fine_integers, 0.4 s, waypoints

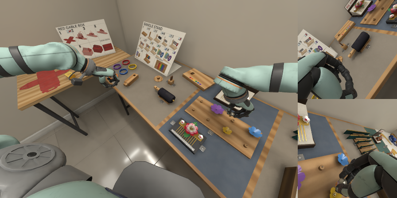R 478 -224 917, 1 0 -100, -7 -100 0, 10, tips 13 28 105, 20 51 105, 5 51 106. L 421 317 992, 0 0 -100, -76 65 0, 0, tips 15 -33 90, 17 -42 91, 6 -37 57. Base. Camera 163 29 1316, 57 24 -79, 32 -94 -6
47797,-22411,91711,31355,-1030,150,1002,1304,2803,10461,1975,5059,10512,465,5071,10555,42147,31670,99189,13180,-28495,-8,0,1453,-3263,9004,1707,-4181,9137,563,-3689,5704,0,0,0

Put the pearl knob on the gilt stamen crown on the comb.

40445,-9980,90898,31329,2183,65,0,1392,3902,10130,1878,4528,10338,492,4459,10314,42141,31707,99184,13185,-28501,-8,0,1512,-3477,8970,1716,-4017,8968,561,-3688,5714,-3,3,1
